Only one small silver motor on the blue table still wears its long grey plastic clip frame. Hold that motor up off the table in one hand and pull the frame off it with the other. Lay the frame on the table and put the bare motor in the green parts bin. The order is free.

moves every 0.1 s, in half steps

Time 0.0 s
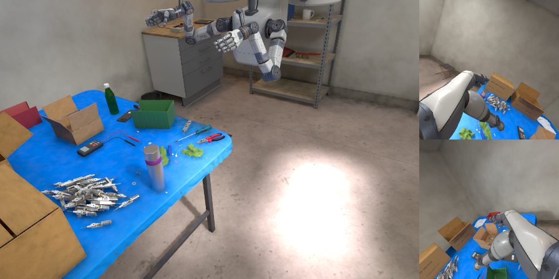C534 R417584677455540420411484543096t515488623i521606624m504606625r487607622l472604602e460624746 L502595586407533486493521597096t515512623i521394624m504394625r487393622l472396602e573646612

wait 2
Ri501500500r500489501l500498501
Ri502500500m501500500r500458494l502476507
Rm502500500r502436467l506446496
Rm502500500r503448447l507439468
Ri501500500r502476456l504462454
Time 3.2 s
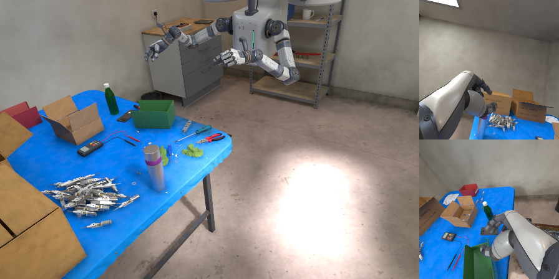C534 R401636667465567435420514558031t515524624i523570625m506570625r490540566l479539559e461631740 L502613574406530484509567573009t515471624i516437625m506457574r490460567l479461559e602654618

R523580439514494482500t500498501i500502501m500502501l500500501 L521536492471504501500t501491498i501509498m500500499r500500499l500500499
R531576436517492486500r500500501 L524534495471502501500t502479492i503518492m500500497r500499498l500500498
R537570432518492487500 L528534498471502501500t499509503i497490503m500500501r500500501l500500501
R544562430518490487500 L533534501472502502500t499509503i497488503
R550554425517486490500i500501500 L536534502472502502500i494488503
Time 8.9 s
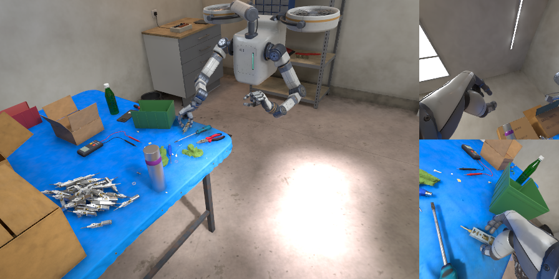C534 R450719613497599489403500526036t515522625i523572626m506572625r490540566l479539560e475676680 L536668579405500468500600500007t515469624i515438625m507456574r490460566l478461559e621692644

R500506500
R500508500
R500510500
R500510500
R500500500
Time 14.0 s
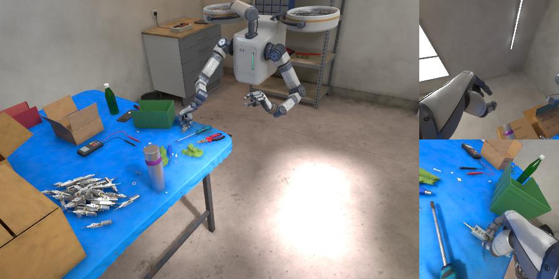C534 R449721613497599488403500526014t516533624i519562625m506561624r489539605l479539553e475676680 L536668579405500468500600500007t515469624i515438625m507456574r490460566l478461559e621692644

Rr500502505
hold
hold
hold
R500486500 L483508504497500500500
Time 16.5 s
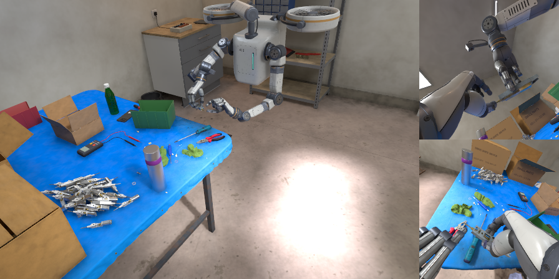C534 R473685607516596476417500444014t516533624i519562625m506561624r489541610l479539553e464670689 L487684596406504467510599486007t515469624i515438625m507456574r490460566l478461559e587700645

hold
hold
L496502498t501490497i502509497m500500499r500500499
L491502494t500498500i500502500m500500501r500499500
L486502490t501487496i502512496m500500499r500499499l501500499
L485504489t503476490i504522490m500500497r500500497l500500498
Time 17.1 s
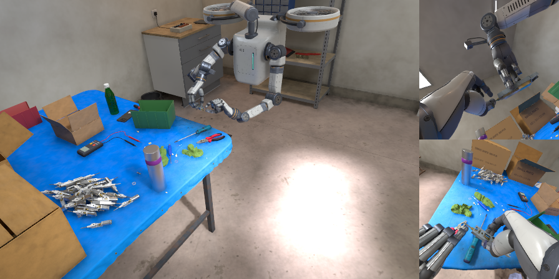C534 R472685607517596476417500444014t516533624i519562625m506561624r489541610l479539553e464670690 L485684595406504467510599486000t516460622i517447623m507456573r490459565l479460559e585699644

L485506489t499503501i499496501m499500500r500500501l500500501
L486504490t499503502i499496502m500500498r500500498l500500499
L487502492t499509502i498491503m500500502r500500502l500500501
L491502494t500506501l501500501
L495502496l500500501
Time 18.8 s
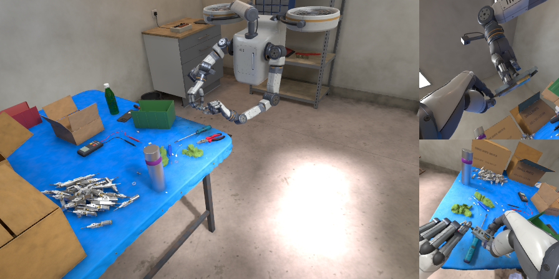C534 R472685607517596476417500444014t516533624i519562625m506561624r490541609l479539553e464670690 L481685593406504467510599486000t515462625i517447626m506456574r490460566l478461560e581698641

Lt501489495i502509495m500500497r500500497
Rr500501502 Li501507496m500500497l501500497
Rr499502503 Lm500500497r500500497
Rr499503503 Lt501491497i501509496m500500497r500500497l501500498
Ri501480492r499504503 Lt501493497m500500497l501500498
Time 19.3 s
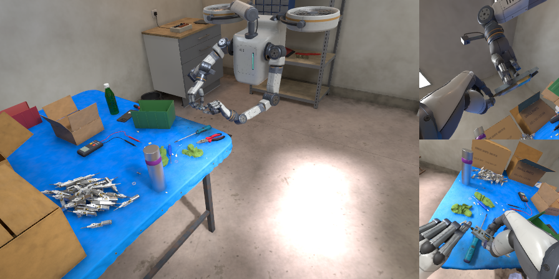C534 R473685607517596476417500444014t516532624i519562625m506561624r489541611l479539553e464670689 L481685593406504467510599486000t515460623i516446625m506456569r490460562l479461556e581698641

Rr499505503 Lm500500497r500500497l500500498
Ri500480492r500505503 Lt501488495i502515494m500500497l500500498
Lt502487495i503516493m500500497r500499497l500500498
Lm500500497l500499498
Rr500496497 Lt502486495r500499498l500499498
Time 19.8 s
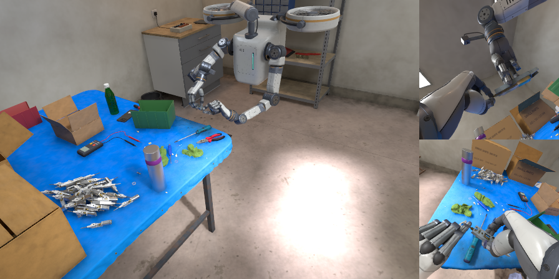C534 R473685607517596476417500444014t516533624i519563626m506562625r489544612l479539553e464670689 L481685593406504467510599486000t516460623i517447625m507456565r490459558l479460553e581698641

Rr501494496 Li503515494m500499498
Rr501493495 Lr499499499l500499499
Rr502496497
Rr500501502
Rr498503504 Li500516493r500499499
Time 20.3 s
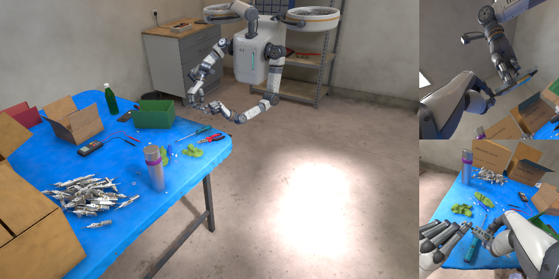C534 R473685607517596476417500444014t516533624i519563625m506561624r489542611l479539553e464670690 L481685592406504467510599486000t516460623i519447625m507455563r490458557l478459551e581698641

Rr497506506
Rr496506505
Rm500484492r496508505
Rr496509504
hold
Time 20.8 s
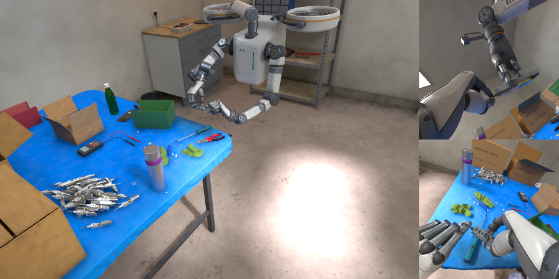C534 R472685607516596476417500444014t515533624i519563626m507562625r487544613l479539553e464670689 L481685593406504467509599486000t516460623i516447625m507455563r490458556l478459551e581698641

hold
hold
hold
R500496500
R500494500
R498490501
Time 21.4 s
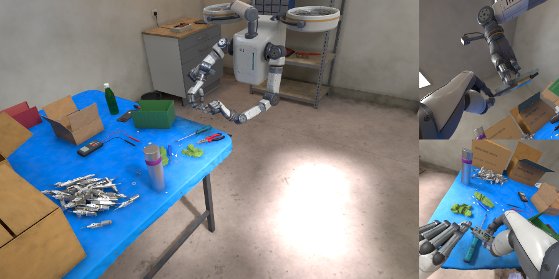C534 R472685607516596476417500444014t515534624i519563626m507563625r487546613l479539553e464670689 L481685593406504467509599486000t516459623i516447625m507455563r490458556l478459551e581698641

R498488501
R498486501r501497500
R498486501r502496499 Lt501489496r500499500
R498486501r502495500
R497488502r501497501
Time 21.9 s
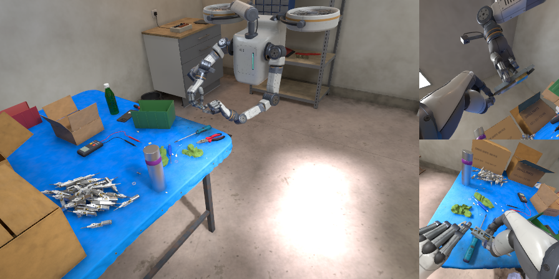C534 R472682607516596477417500444015t516533624i519563626m507562625r489542611l479539553e464669689 L481685593406504467509599486000t516458623i516445626m507455563r490457556l478459551e581698641

R497486502497502500500m499484492r500500503
R496486501r498503504
R498490501 Lt501489495
R500494503r499503499
R500494503r498505499
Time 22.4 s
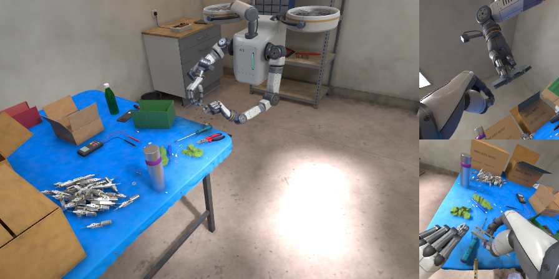C534 R472679607516596475417500444014t516533624i519563626m508562625r487543614l479539553e463668688 L481686593406505467510599486000t515457622i517449625m507455563r490457556l478459551e581698641

Rr498506499
R500498500r498505499
Rr500501499 Lt500504502i500498501m500501502r500501502l500500501
R500500500i500484494r501497500 L500500500t500500502i500500501m500501511r500503510l501502508
Lt500500502
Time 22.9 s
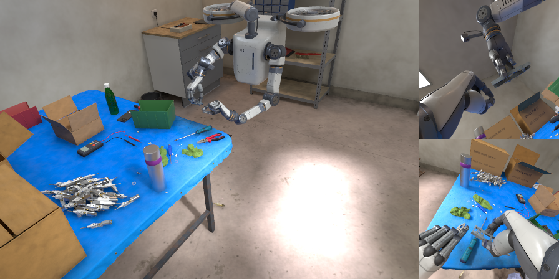C534 R472678607516596475417500444015t516533624i519563626m508562625r486547612l479539553e463668688 L481685593406504467510599486000t515460624i517447626m507456566r490459559l478459553e581698641

Lt500497501
Rr501498501 Lt500493498i501509497m500500502r500500501
Lt501488495i502514495m500500497r500500497l500500498
Lt501495498i501507498
Lt501496498i501505498m500500497r500500497l500500497
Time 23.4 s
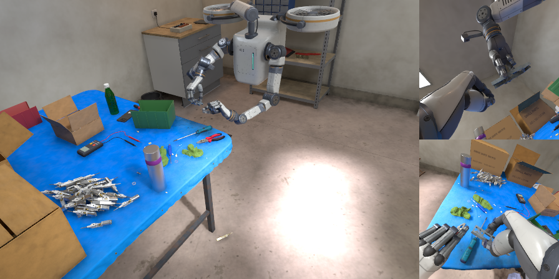C534 R472679607516596475417500444015t516534624i520564626m508563625r488544613l479539553e463668688 L481685593406504467510599486000t514459624i517449626m507456572r490460564l479461558e581698641

Ri500485495r500500499 Lm500500497r500499497l500500498
Lt501496498i501503499r500499498l500499498
Lt500497499i500499500m499500500r500499500l501500500
Li500499500m500500502r500500502l500500502
Lt500496499m500500503r500500503
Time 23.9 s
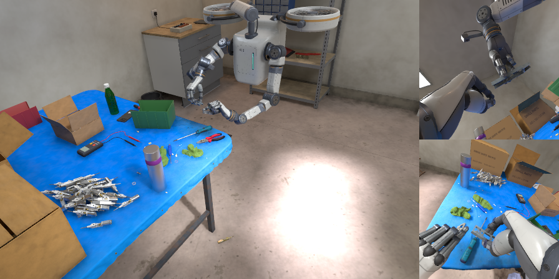C534 R472679607516596475417500444015t516534624i520564626m508563625r487544613l479539553e463668688 L481685593406504467510599486000t514462625i517450625m506456570r490459562l479460556e581698641

Ll500500502
Lm500500502
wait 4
Li500499500
hold
Lt500496499
hold
Li500498500
hold
Lt500497498r500500501
hold
Lt500496499i500499500
Lt501494498i501501499m500500499r500500499
Lm500500498r500500498l500500499
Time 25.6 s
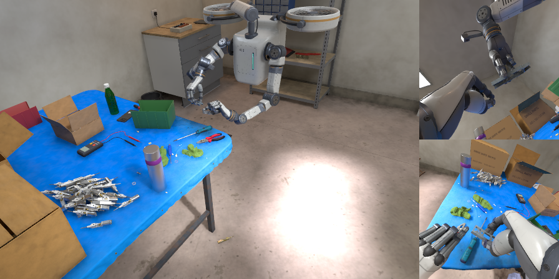C534 R472679607516596475417500444015t516534624i520564626m508563625r487544613l479539553e463668688 L481685593406504467510599486000t514461624i518451625m506456572r490459564l479460558e581698641

L514500500t501498499i500497501m500500499
L533500499t500508500i499487502m500500501r500500501l500500501
R490514503501502502500 L555502498t500516500i498479501m500500503
R475530506505506504500 L569502498502500499500t500516500i497480500r500500502
R460546509508510504500 L580506499505498494500t500510500i498488498r500500502l500500501
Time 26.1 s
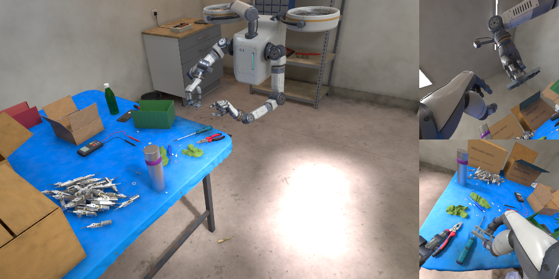C534 R468683608514596477415500447015t516534624i520564626m508563625r487544613l479539553e463669690 L494686592406506467511599487017t515476624i516432626m506456574r490459565l478460559e590699643

R451560510511512505500 L589510505510494486500
R445568512512512506500 L590514510514492478500
R440570513513514508500 L585518513519490475500t500499500
R445570512510512507500 L581520514519488472500
R454570511509510506500 L582520515521488471500
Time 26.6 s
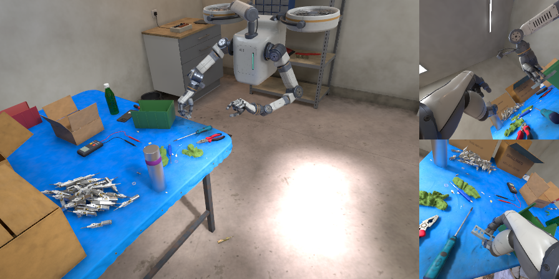C534 R453702612507599487410500457015t516534624i520564626m508563625r487544613l479539553e463672695 L518691595414533462534594504019t515477624i515429626m506456574r490459566l478460559e618695651

R469564508505508504500 L581520514521490471500
R483562504504504502500 L579522515521490471500
R494554502501502502500e506510505 L575524513521488471500
R499544498 L574530511521488471500
R500534500 L567546509521490471500
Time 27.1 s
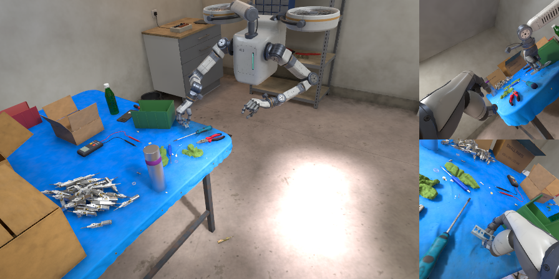C534 R449717613505599489409500459015t516534624i520564626m508563625r487544613l479539553e465675697 L540699599431563464557578526019t515476624i515429626m506456574r490459566l478460559e641678656

R502524499 L556564507520490469500
R500516500 L548578503520488469500
R500510500 L544586500520488469500
L540584501519490472500
R500502500 L537578501519490475500
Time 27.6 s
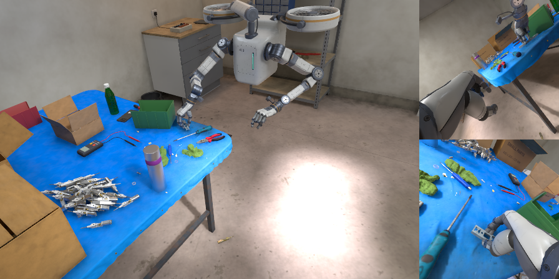C534 R449720613505599489409500460015t516534624i520564626m508563625r487544613l479539553e466677697 L554722600455585472572553544019t515476624i515429626m506456574r490459566l478460559e647670655

L529562499515492480500
L520548501510494483500
L513528501506498488500
hold
L500500500500500500500
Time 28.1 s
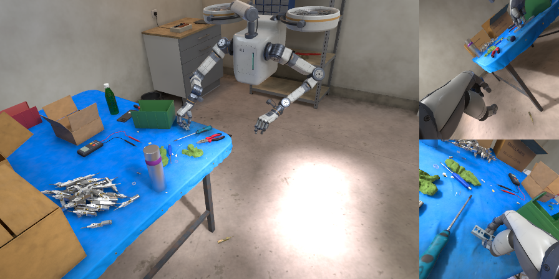C534 R449720613505599489409500460015t516534624i520564626m508563625r487544613l479539553e466677697 L558731600465591477576542550019t515476624i515429626m506456574r490459566l478460559e647669651

hold
hold
Rt503534483i499487496m498485493
Rt501515495i500494499m499493498
Rt500499500i500501500m500501500
Rt500497500i500503500m501502500
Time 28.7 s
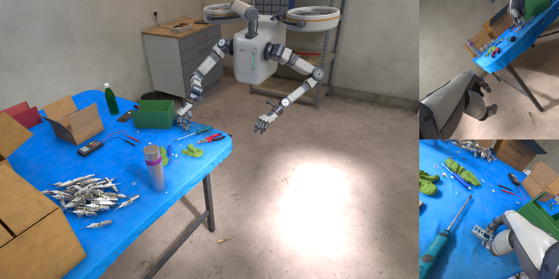C534 R449720613505599489409500460017t516533624i520565626m508564625r487544613l479539553e466677697 L558731600465591476575542550019t515476624i515429626m506456574r490459566l478460559e647669651

Rt500496500i499504500m501504500
Rt499491500i501507500m500506500r504492481l500500503
Ri501503499m499503500r504491468l500500504
Rt499495500r503496465l500499505
Ri501499500m499499500r499501476l500500504
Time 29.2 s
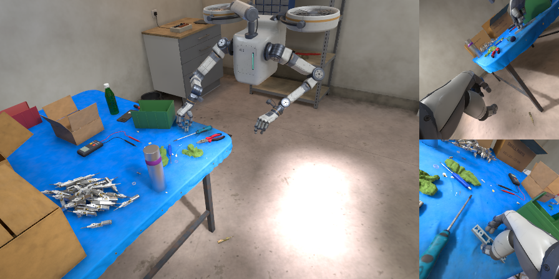C534 R449720613505599489409500460031t515524624i521570625m507570625r492536582l479539556e466677697 L558731600465591476575542550019t515476624i515429626m506456574r490459566l478460559e647669651

Ri502499500r499503486
Rr499501494
Rm499500500r499502496l500500501
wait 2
Rr500501499 Lt500502501i500496501m500500502
Lt500511502i501485502m499499517
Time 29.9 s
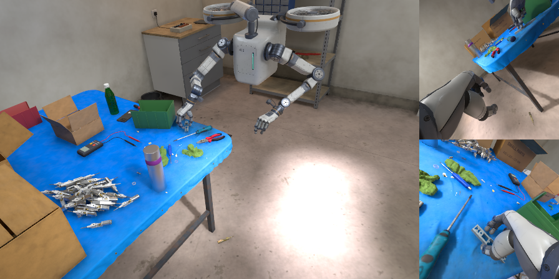C534 R449720613505599489409500460031t515524624i523569625m506569625r490540567l479539559e466677697 L558731600465591476575542550019t515477624i515428626m506456574r490459566l478460559e647669651

Lt500524502i503474501m498481539
Lt501531499i507471498m497450547
Lt501525497i506479496m500445533
Li505490497m502456512
Lm503478500
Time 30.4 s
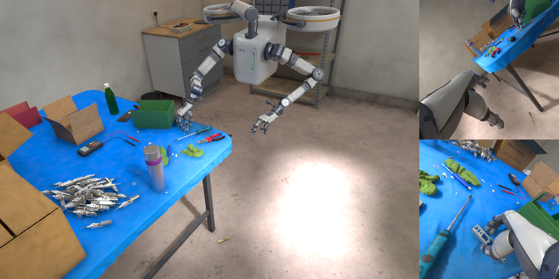C534 R449720613505599489409500460031t515524624i523569625m506569625r490540566l479539559e466677697 L558731600465591476575542550096t515510624i522396625m505403626r490459566l478460559e647669651

hold
hold
Li501497499
hold
hold
Le502494489
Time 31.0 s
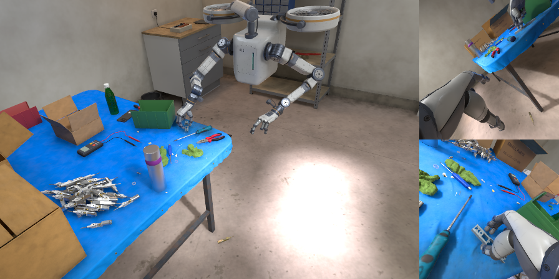C534 R449720613505599489409500460031t515524624i523569625m506569625r490540566l479539559e466677697 L558731600465591476575542550096t516512623i524395625m507393625r490459566l478460559e647669651

hold
L499500498e502492486
Le503490483
hold
Le503490483
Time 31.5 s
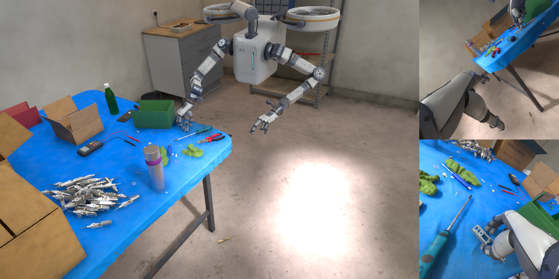C534 R449720613505599489409500460031t515524624i523569625m506569625r490540566l479539559e466677697 L558731600465591476575542550096t516512623i524395625m507393625r490459566l478460559e648667648

L501502502e504486478
Le502486479
L500500500e501486477
Le500484473
Le500482468
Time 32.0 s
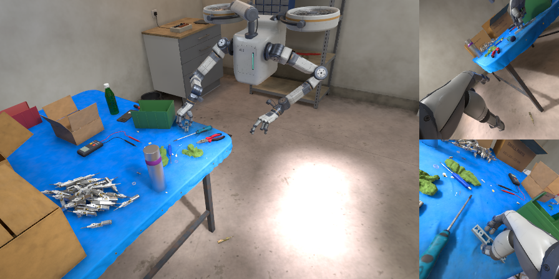C534 R449720613505599489409500460031t515524624i523569625m506569625r490540566l479539559e466677697 L558731600465591476575542550096t516512623i524395625m507393625r490459566l478460559e648663641

Le497480465
Le497476461
Le494476460
Le492478461
L500500500e489478461
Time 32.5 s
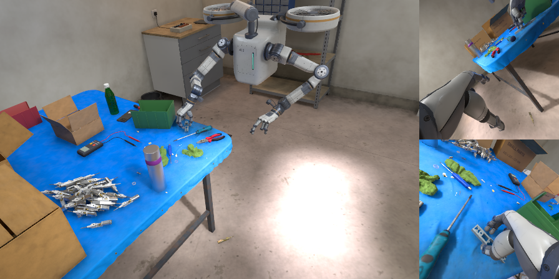C534 R449720613505599489409500460031t515524624i523569625m506569625r490540566l479539559e466677697 L558731600465591476575543550096t516512623i524395625m507393625r490459566l478460559e647657631

Le490480465
Le488484469
Le489486474
Le490486475
L500500500t499494501i500504501m500504500e491488480
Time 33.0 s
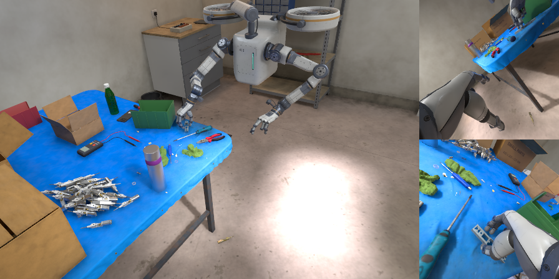C534 R449720613505599489409500460031t515524624i523569625m506569625r490540566l479539559e466677697 L558731600465591476575543550096t516512623i524395625m507393625r490459566l478460559e644653623

R500488500 L488484496504496502500t499484502i500513501m500513501e492492486
R500470500 L473466492505492504500t500485501m500513500e496494491
R502454506500498500500 L459448490507486507500t500488500m500512500
R502442513498496501500 L448434485507482510500t500491500i500507499m500512500
R509440537498488504500 L440424484510480510500t500494500i500510500m500512500
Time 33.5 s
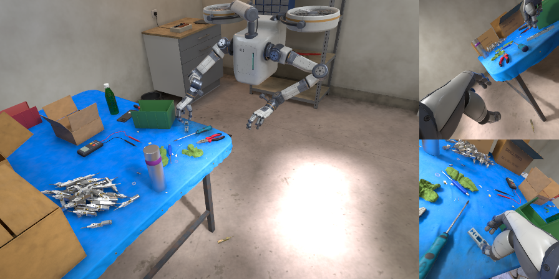C534 R450709615504599488410498457031t515524624i523569625m506569625r490540566l479539559e464675698 L548718597462590477566543561065t515493625i524411626m507413625r490459566l478460559e642652620

R517444566496478505500 L440420484510478510500t500494500i500511500m500510500
R521450588494472509500e466472605 L438420485511476512500i500504500
R525458598493468510500 L436424486512476514500t500497500i500503500
R529472600493466510500 L436440489514476512500t500501500i500500499
R529486597493464510500 L438458495515472514500t500497500i500503500m500503500r500500499
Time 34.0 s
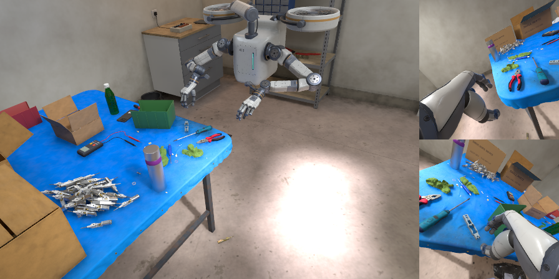C534 R456698639499598482425487435031t515524624i523569625m506569625r490540566l479539559e457666726 L531699594458588478546541579054t515489625i524420625m507420625r490459566l478460559e632664616

R528504588493464510500 L444478500513470515500t500499500i500501500m500501500r500501500e423578495
R527516584493464510500 L449492504513470515500t500495500i500503500m500502500r500500499
R527522579494464512500 L452498505513472515500t500499500i500501500m500499500r499500500
R529524575495464511500 L455498505512474514500i500499500
R526526568496468508500e513388522 L456498504511474512500i500499500
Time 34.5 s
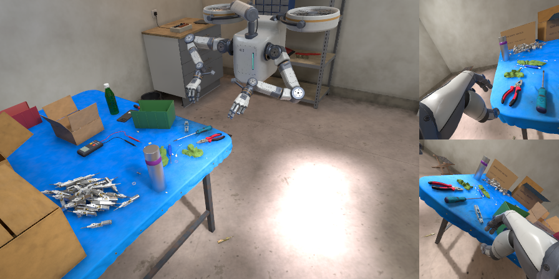C534 R464702661495597475452476415031t515524624i523569625m506569625r490540566l479539559e459633751 L517697595452585477518535592050t515486625i524421625m507421625r490460566l478460559e611683618

R523528560495470506500 L461498503511476512500
R519530555495472506500 L465500505511478512500r501500500
R516554547496474508500 L462500505513478511500
R514580537494474509500 L455498505514474512500
R514592527493474507500 L452498505512472514500
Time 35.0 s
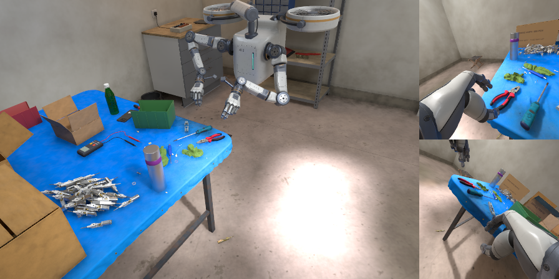C534 R468717673496595469477469408031t515524624i523569625m506569625r490540566l479539559e461628754 L506696596448582475492524597050t515486625i524421625m507421625r490460566l478460559e592691624

R514592520495478506500 L450498506513472515500
R509576513496482505500 L450502509513472515500e422506525
R506558508498486504500 L448510513515470514500e425502529
R503536505500492503500 L448522520514472512500e432502536
L452532526511476512500e445502539
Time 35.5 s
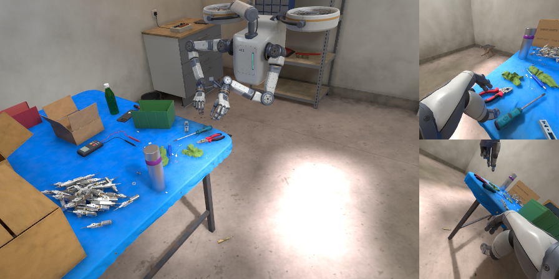C534 R471733676497594466490466406031t515524624i523569625m506569625r490540566l479539559e460642752 L492700600445579471464509593050t515486625i524421625m507421625r490460566l478460559e572693632

L458536527511478512500e456498531
L463536524510482510500e464492515
L471528518506488508500e475490506
L479522515503492505500e481492504
L488512511504494502500e487494502
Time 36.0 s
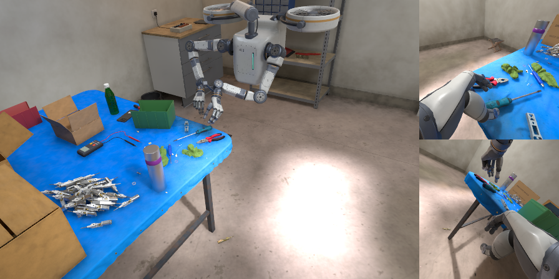C534 R471733676497594466490466406031t515524624i523569625m506569625r490540566l479539559e460642752 L483708605444576468451500587050t515486625i524421625m507421625r490460566l478460559e562691637

hold
L500502500
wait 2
L500500500
L499502498
L496512498
L494522495e502496489
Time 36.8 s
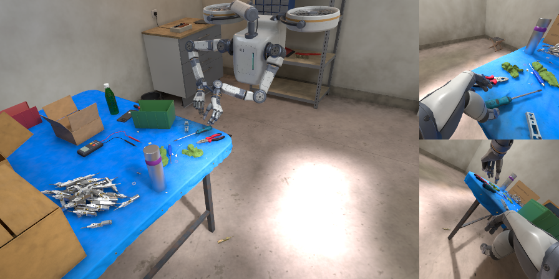C534 R471733676497594466490466406031t515524624i523569625m506569625r490540566l479539559e460642752 L483709605444577469451500587050t515486625i524421625m507421625r490460566l478460559e562691637

L491530491e501492480
L490534490497502500500e499490478
L491532494e499490481
L495526496e497490482
L498522497e498492487
